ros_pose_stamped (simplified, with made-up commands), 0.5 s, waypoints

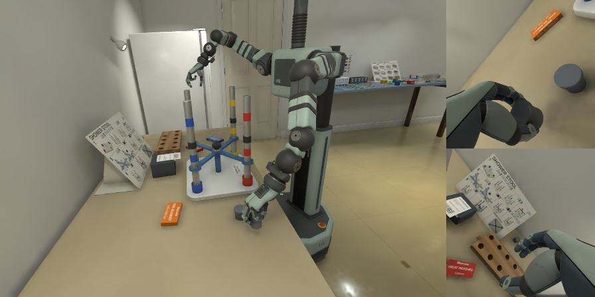R 477 -319 380, -1 0 -100, 97 -26 -1, 42, tips 13 12 104, 20 66 105, 5 67 105, -8 34 55. L 584 436 61, -1 0 -100, -100 7 1, 29, tips 13 -19 104, 20 -60 105, 5 -61 105, -8 -34 49. Base. Camera 881 869 521, -39 -83 -40, -90 44 -5
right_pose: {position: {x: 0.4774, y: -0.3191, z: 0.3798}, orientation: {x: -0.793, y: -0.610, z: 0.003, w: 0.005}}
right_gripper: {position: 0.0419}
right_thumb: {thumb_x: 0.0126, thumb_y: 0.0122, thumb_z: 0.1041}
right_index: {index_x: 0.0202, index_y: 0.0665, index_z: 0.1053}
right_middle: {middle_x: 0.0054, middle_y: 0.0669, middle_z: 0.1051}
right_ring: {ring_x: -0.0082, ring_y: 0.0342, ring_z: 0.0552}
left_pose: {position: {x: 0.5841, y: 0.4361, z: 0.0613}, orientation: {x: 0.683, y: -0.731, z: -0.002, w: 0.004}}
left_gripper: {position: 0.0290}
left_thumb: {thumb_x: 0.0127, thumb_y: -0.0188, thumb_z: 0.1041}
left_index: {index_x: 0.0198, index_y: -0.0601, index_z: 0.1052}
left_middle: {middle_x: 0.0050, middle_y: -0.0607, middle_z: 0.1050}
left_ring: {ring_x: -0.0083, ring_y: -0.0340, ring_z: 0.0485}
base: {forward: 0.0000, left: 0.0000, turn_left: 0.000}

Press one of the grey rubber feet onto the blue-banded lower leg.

right_pose: {position: {x: 0.4771, y: -0.3202, z: 0.3795}, orientation: {x: -0.793, y: -0.610, z: 0.003, w: 0.006}}
right_gripper: {position: 0.0420}
right_thumb: {thumb_x: 0.0124, thumb_y: 0.0123, thumb_z: 0.1041}
right_index: {index_x: 0.0202, index_y: 0.0663, index_z: 0.1053}
right_middle: {middle_x: 0.0054, middle_y: 0.0669, middle_z: 0.1050}
right_ring: {ring_x: -0.0082, ring_y: 0.0342, ring_z: 0.0549}
left_pose: {position: {x: 0.6038, y: 0.3705, z: 0.1676}, orientation: {x: 0.640, y: -0.769, z: -0.003, w: 0.003}}
left_gripper: {position: 0.0143}
left_thumb: {thumb_x: 0.0127, thumb_y: -0.0289, thumb_z: 0.1021}
left_index: {index_x: 0.0197, index_y: -0.0550, index_z: 0.1042}
left_middle: {middle_x: 0.0046, middle_y: -0.0557, middle_z: 0.1041}
left_ring: {ring_x: -0.0083, ring_y: -0.0357, ring_z: 0.0471}
